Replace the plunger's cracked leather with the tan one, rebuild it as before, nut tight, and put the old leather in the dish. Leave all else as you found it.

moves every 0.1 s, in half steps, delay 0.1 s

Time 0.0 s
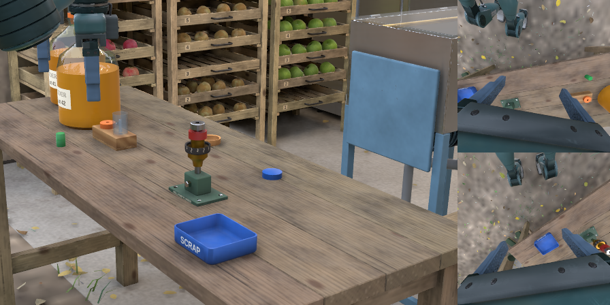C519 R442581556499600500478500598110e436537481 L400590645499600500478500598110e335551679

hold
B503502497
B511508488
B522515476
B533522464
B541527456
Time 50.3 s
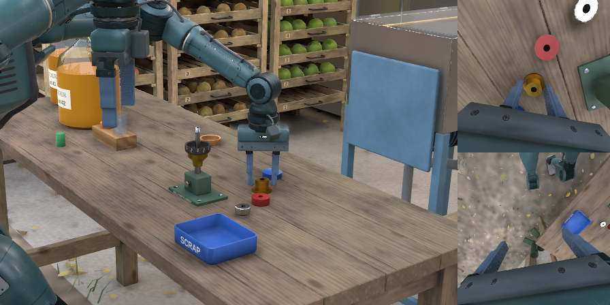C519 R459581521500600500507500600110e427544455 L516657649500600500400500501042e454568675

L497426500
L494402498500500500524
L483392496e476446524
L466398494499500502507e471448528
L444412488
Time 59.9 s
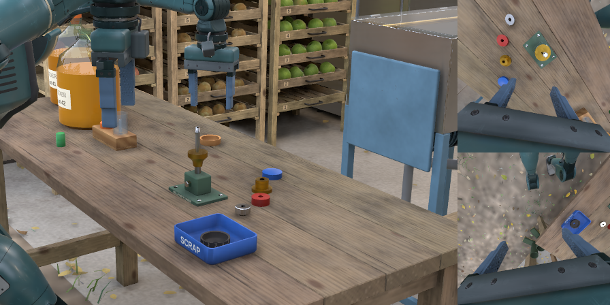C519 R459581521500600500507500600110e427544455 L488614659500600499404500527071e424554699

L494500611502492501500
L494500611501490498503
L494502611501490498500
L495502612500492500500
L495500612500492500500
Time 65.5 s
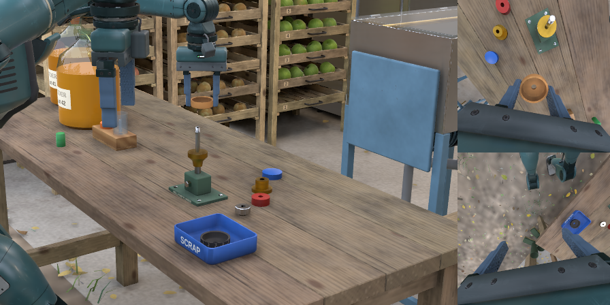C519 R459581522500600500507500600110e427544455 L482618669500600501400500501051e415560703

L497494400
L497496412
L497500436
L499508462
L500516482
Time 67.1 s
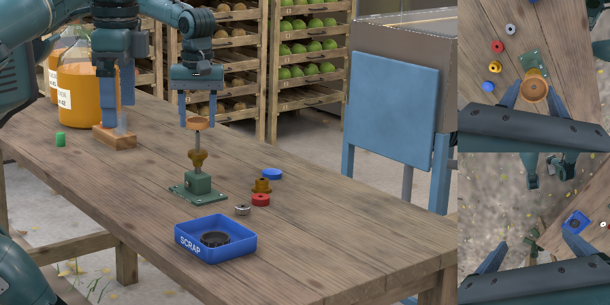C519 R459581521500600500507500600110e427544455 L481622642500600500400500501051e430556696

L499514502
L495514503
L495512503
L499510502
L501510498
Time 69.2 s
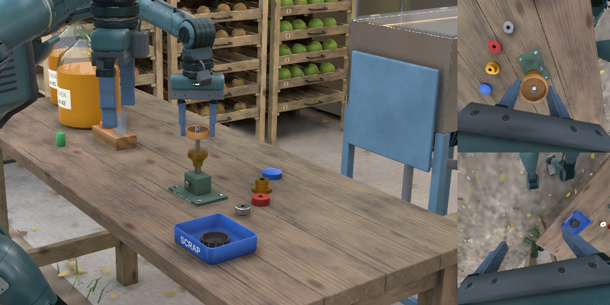C519 R459581521500600500507500600110e427544455 L481627642500600500400500501051e430558696

L500532500
L500524500
L500518500
hold
hold
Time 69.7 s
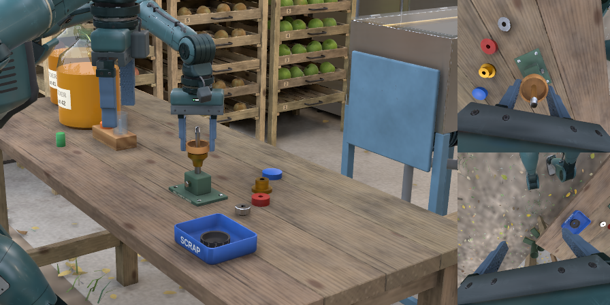C519 R459581521500600500507500600110e427544455 L481635642500600500400500501051e432561695

hold
L500502500500500500517
hold
hold
hold
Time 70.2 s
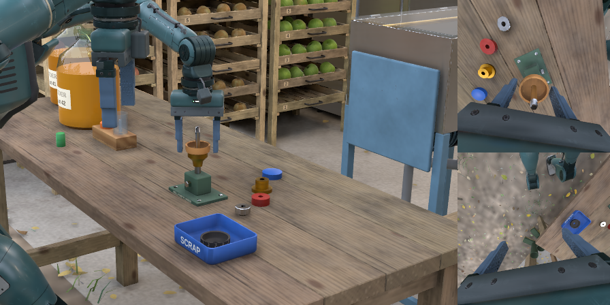C519 R459581521500600500507500600110e427544455 L481636642500600500400500501068e432561695

L500488500
L500466500
L500440500
L500422500
L504424501e496474499
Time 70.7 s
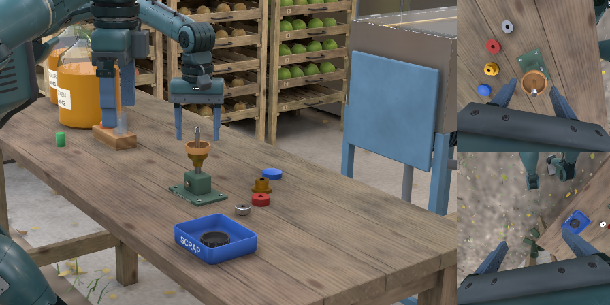C519 R459581521500600500507500600110e427544455 L481627642500600500400500501068e430559696

L519440503
L540468509500500500495
L565498514
L585522518500500500495
L596534520500500500495
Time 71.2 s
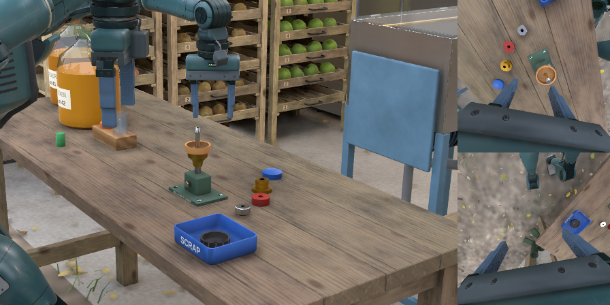C519 R459581522500600500507500600110e427544455 L491617644500600500400500501060e433555694

L594546520500500500495
L586560520500500500495e552516455
L571578516501500498495e548526457
L552592511e536534465
L530592508
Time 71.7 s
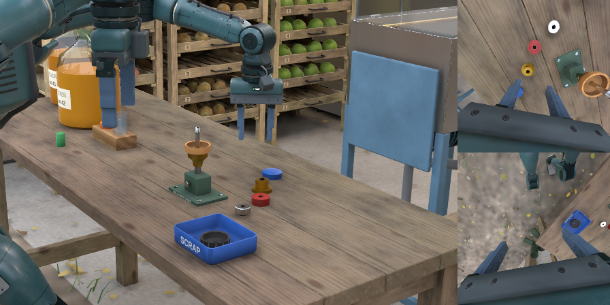C519 R459581521500600500507500600110e427544455 L513633648499600500400499501050e447559682

L514578505
L504562501
L501548498
L500530500
L500514500
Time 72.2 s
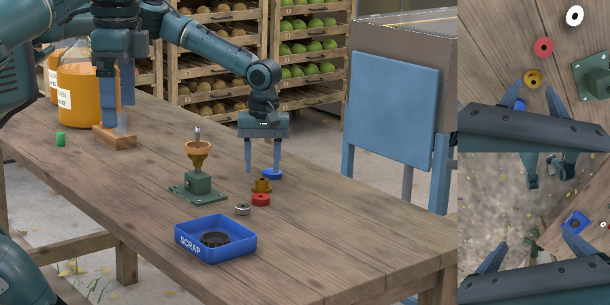C519 R459581521500600500507500600110e427544455 L516651649500600500400500501050e452568678

hold
hold
hold
L500512500500500500493
L502524501500500500492
L500528500
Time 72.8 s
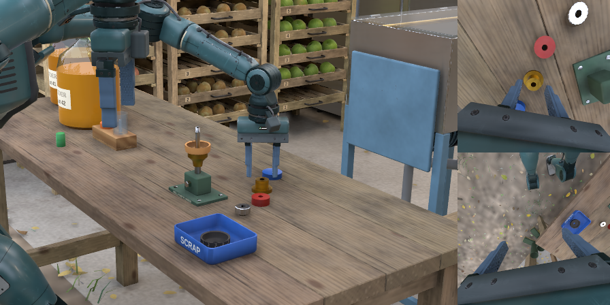C519 R459581521500600500507500600110e427544455 L516653649500600500400500501043e452569677

L500520500
L500510500
hold
hold
L500500500500500500460
L500500500500500500460
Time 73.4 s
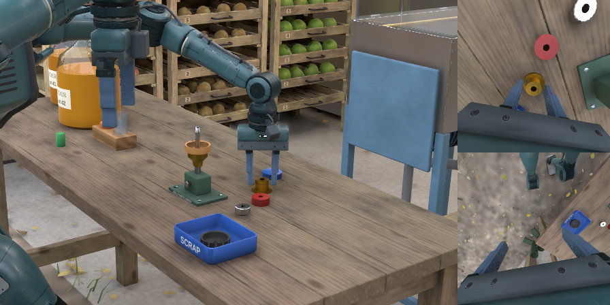C519 R459581521500600500507500600110e427544455 L516657649500600500400500501042e453572676

L500500500500500500461
hold
hold
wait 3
L500478500
L500452500
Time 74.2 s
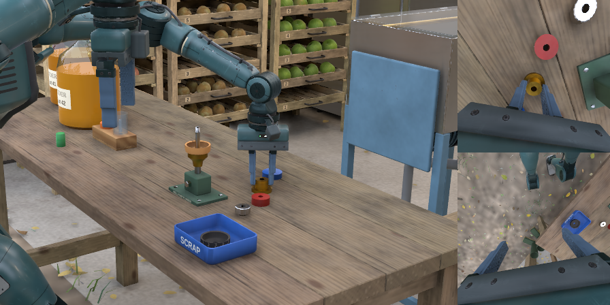C519 R459581521500600500507500600110e427544455 L516657649500600500400500501029e453572676

L501424498e494458513
L496408499
L489396498
L476396495
L458402490
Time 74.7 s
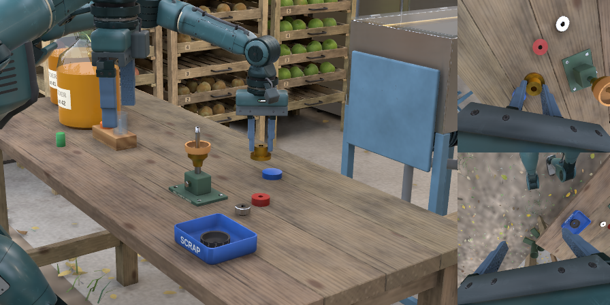C519 R459581522500600500507500600110e427544455 L515634649500600500400500501029e449562680

L440412487
L421432484e453470539
L408448481e445476542
L404464480
L405478481
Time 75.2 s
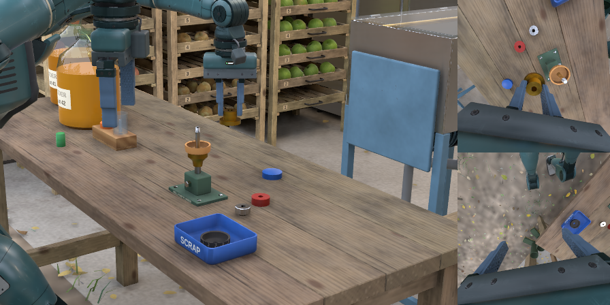C519 R459581522500600500507500600110e427544455 L496615645501600500400501501029e438554690

L425492485
L450502488
L473514492
L487520497
L496514499
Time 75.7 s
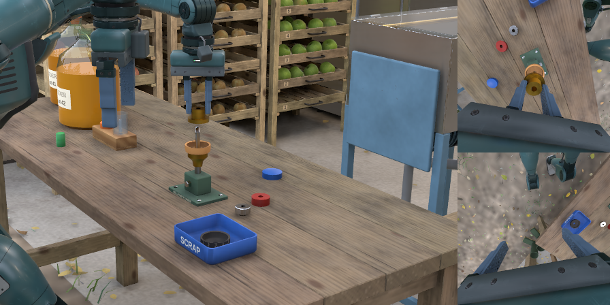C519 R459581521500600500507500600110e427544455 L481615642500600500400500501029e429555696

hold
hold
L500500500
L500504500
L500510500
L500512500
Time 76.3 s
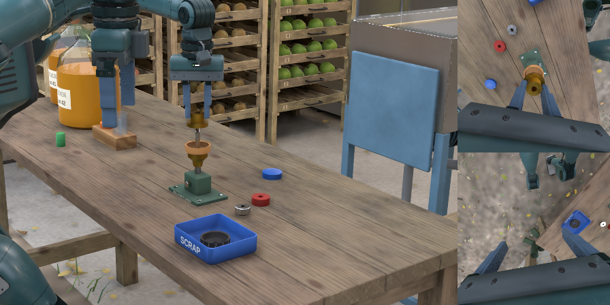C519 R459581522500600500507500600110e427544455 L481617642500600500400500501029e429556696

L500512500
L500512500
L500514500
L496514502
L492514503
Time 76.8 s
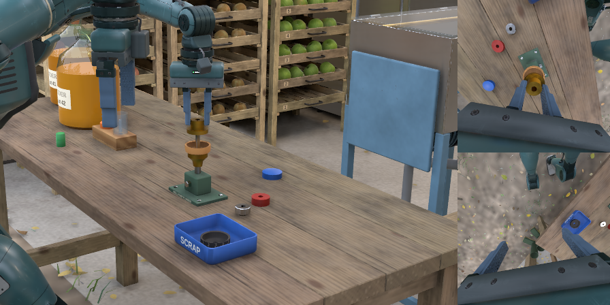C519 R459581522500600500507500600110e427544455 L481621642500600500400500501029e429557696

L496512505
L500510503
L501504496
L502502491
L507502495
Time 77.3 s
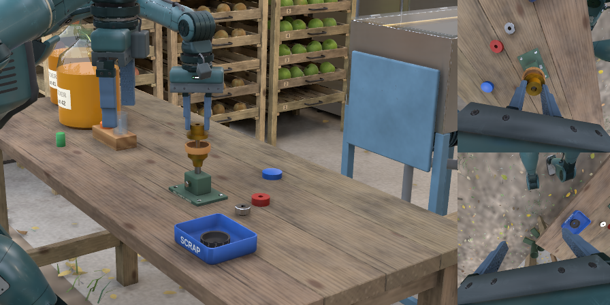C519 R459581522500600500507500600110e427544455 L481623642500600500400500501029e430558696

L508504499
L504504501
L499502502
L496502505
L495504509
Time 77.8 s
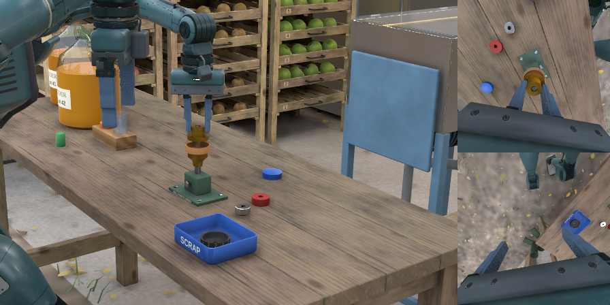C519 R459581521500600500507500600110e427544455 L481624642500600500400500501029e430558696

L497506503
L500510500
hold
hold
hold
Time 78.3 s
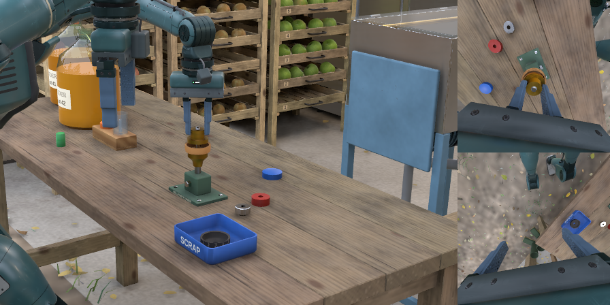C519 R459581521500600500507500600110e427544455 L481626642500600500400500501029e430559696

L500512500
L500526500
L500528500
L500518500
L500508500
hold
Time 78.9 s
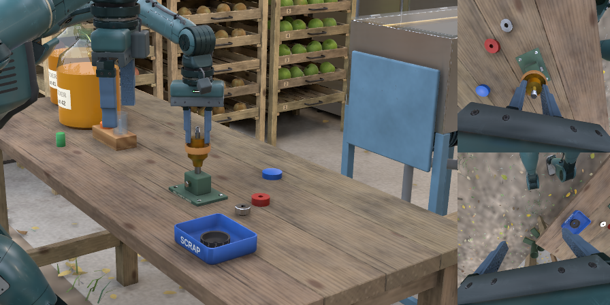C519 R459581522500600500507500600110e427544455 L481630642500600500400500501029e431560696

hold
L500500500
hold
hold
hold
L500498500
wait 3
L500498500500500500513
L500500500
hold
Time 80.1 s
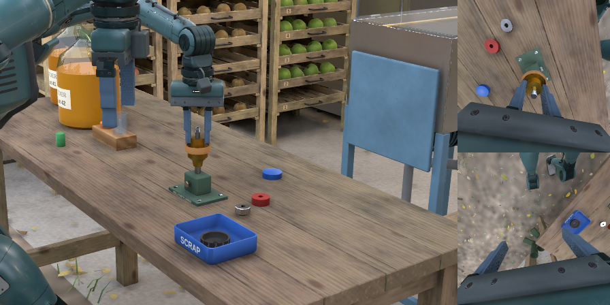C519 R459581521500600500507500600110e427544455 L481630642500600500400500501033e431560696

hold
hold
L500488500
L498468499
L501448498
L504434498500500500503
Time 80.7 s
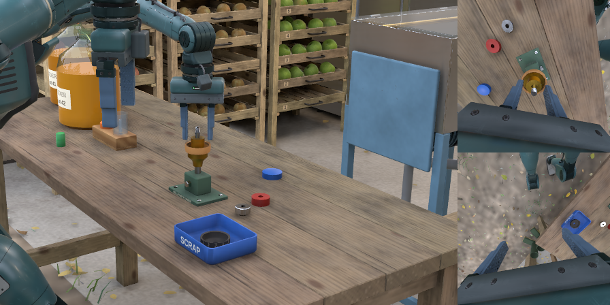C519 R459581522500600500507500600110e427544455 L481627642500600500400500501042e430559696

L518444494
L535468488500500500506
L558498482
L579518473500500500506e562490453
L589534471
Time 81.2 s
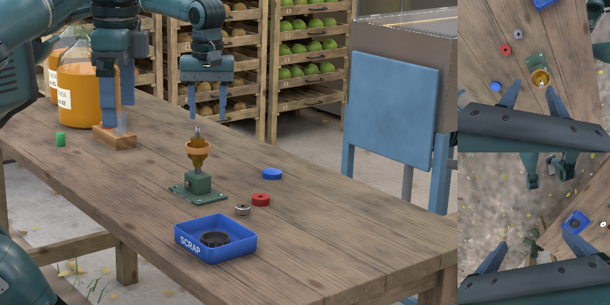C519 R459581521500600500507500600110e427544455 L488617639500600500400500501051e435556693

L589544471500500500504
L580560475
L571574477
L554588483
L538594490
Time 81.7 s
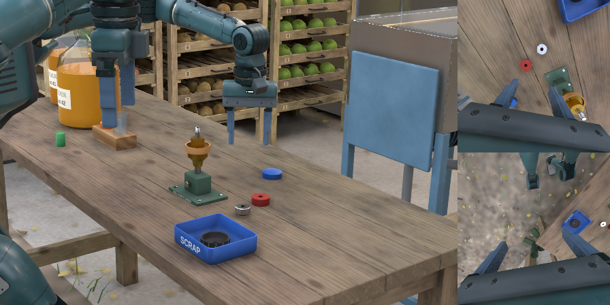C519 R459581521500600500507500600110e427544455 L510630632499600500400499501061e452560677

L521588494e518534473
L510572498
L503556500
L500544500
L500528500
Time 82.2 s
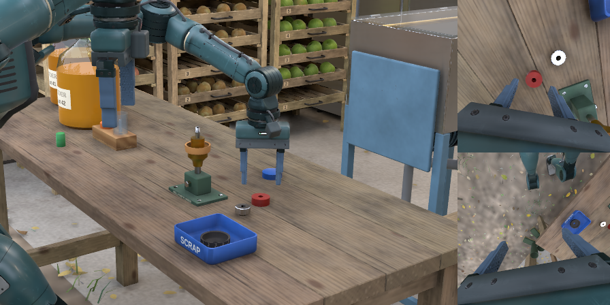C519 R459581521500600500507500600110e427544455 L515651631499600500400499501061e457569670

hold
hold
L500500500500500500493
L500512503
L499526502500500500492
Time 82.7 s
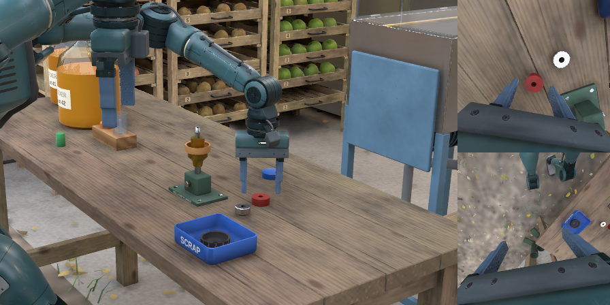C519 R459581521500600500507500600110e427544455 L515655631500600500400500501061e457571669

L500528500
L500522500
hold
hold
L500500500
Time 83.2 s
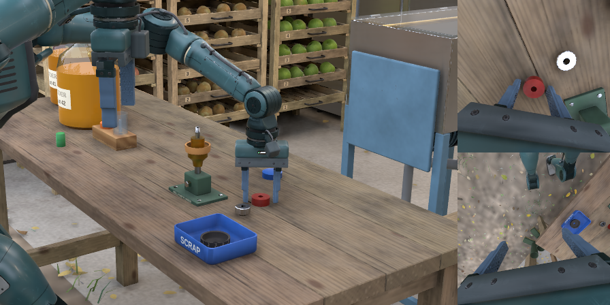C519 R459581521500600500507500600110e427544455 L515660631500600500400500501053e457574668

L500500500500500500460
L500500500500500500460
L500500500500500500460
L500500500500500500460
L500500500500500500490
L500500500500500500490
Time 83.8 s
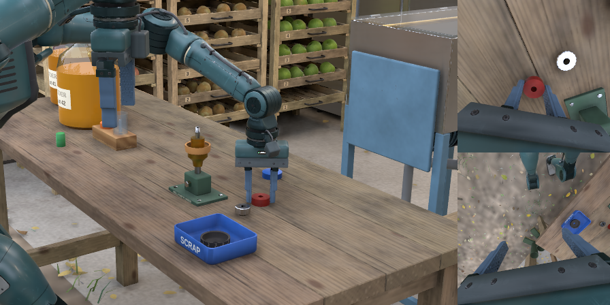C519 R459581521500600500507500600110e427544455 L515660631500600500400500501039e457574668

L500500500500500500490
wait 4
L500478500
L500452500
L500424500
L497410500e493452518
L489400504e485446524
L476396506e481450528
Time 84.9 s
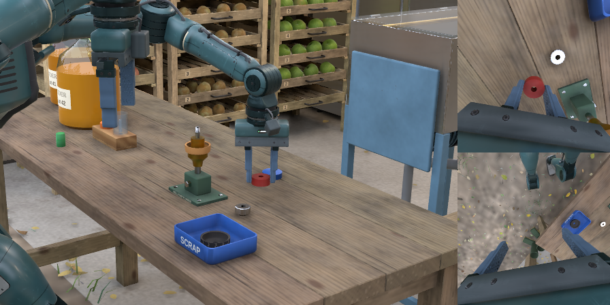C519 R459581522500600500507500600110e427544455 L515646631500600500400500501039e456567672

L460402513e469456539
L442414518e457462550
L422432525e444474558
L411446529e433478561
L406466532
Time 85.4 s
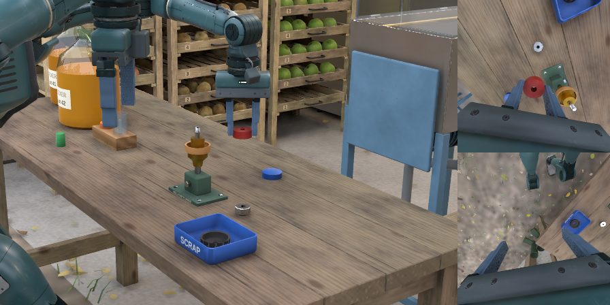C519 R459581521500600500507500600110e427543455 L503622635500600500400500501039e446556683

L410478530
L429492523
L453502515
L475512507
L488520505
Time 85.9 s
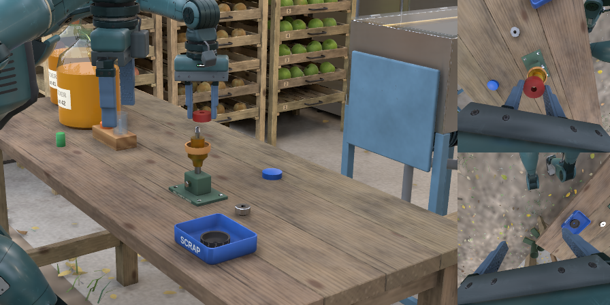C519 R459581522500600500507500600110e427544455 L483617641500600500400500501039e430556696

L496516502
hold
hold
hold
L500502500
L500506500
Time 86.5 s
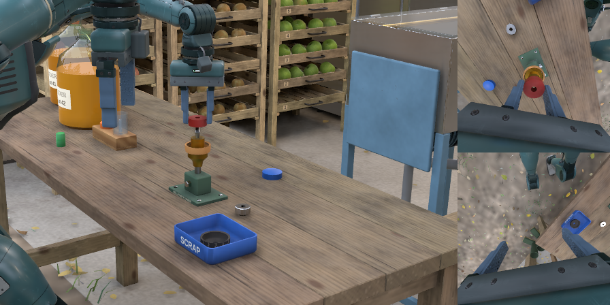C519 R459581521500600500507500600110e427544455 L481620642500600500400500501039e429558696

L500510500
L500512500
L500514500
L497514500
L496514502
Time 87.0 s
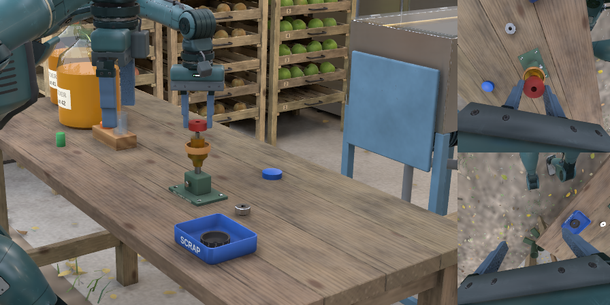C519 R459581522500600500507500600110e427544455 L481622642500600500400500501039e430558696

L495514503
L495516503
L497514503
L501510498
L502508494
